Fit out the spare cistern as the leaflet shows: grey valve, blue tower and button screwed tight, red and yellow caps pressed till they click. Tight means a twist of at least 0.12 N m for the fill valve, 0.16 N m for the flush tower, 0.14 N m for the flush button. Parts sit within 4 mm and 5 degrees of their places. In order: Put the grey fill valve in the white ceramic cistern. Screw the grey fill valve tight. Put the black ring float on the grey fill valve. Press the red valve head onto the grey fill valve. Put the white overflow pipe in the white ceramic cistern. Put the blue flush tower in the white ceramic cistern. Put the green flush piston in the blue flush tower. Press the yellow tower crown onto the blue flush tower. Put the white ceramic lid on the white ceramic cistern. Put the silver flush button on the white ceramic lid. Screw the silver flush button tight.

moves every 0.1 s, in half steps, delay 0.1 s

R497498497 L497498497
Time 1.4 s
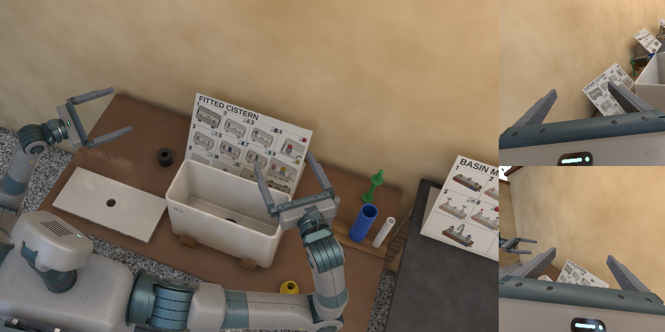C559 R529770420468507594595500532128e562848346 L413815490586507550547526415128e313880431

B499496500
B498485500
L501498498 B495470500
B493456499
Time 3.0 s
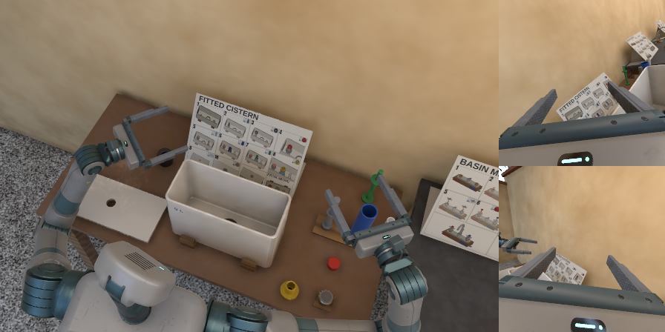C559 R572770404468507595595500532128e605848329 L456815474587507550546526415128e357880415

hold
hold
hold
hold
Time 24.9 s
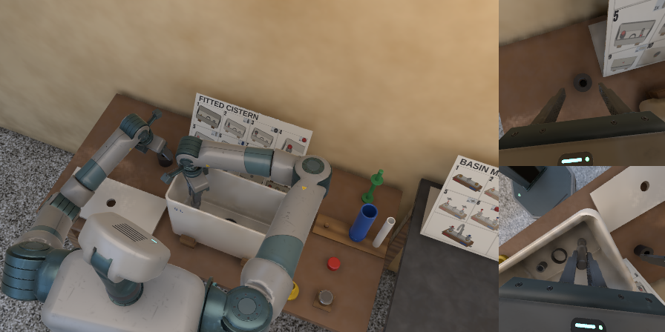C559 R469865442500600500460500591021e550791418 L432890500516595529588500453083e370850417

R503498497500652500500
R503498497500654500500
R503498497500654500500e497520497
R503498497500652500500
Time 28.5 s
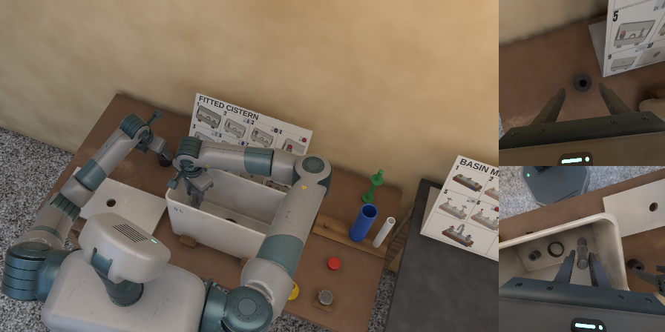C559 R469865442500600501422500563033e550790418 L432890500516595529588500453083e370850417

R501496498500348500500
R501498496500348500500
R501498496500348500500
R501498498500348500500
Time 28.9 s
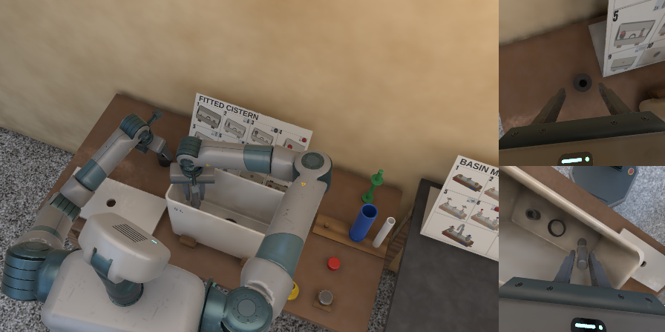C559 R469865442500600500401500486033e550786419 L432890500516595529588500453083e370850417

R501498498500348500500
R501498498500356500500
R501498498500394500500
R501498498500438500500
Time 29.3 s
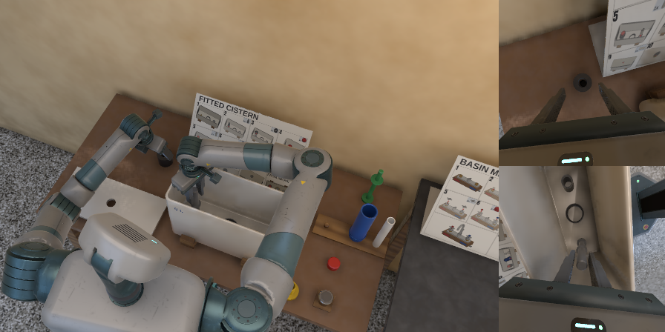C559 R469865442500600500440500420033e550783419 L432890500516595529588500453083e370850417

hold
hold
hold
hold
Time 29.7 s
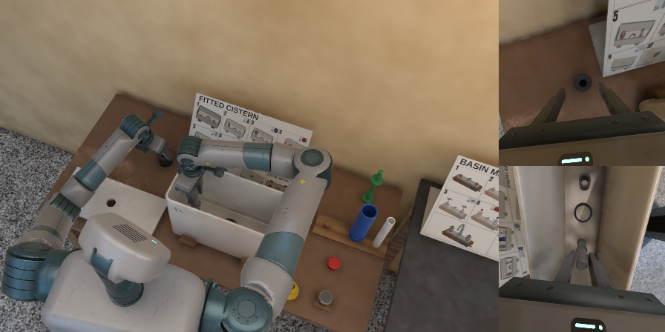C559 R469865442500600500456500410033e549782419 L432890500516595529588500453083e370850417

R501498498500544500476
R501498498500590500500
R501498498500630500500
R501498498500644500500
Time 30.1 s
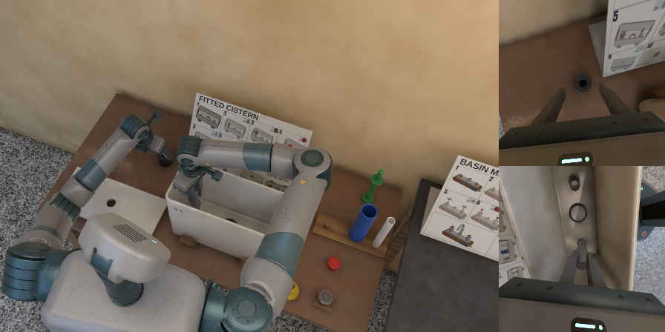C559 R469865442500600500435500424021e549783419 L432890500516595529588500453083e370850417

R501498498500650500500
R501498498500652500500e501514498
R501498498500652500500
R501498498500652500500
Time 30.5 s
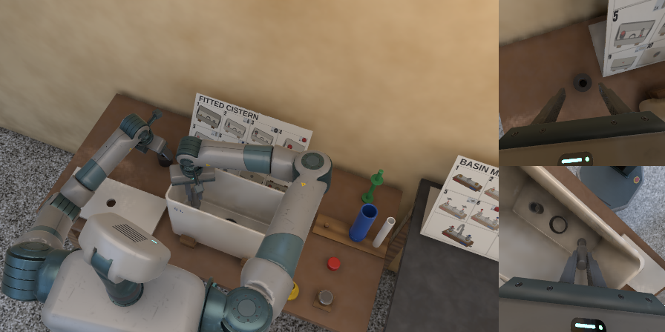C559 R469865442500600500400500494021e550786419 L432890500516595529588500453083e370850417

R502498499500652500500
R502498499500652500500
R502498499500652500500
R502498499500652500500
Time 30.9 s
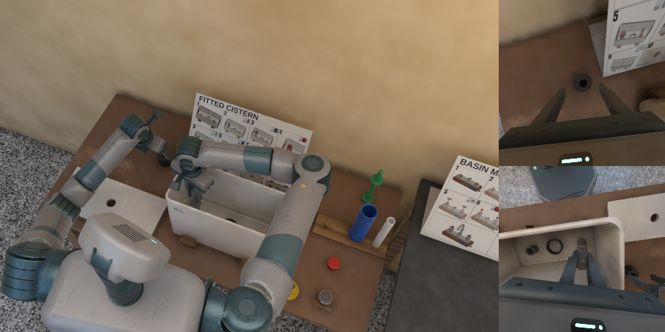C559 R468865442500600500427500568021e550789419 L432890500516595529588500453083e370850417

R502498499500652500500
R503498497500652500500
R503498497500652500500
R503498497500652500500
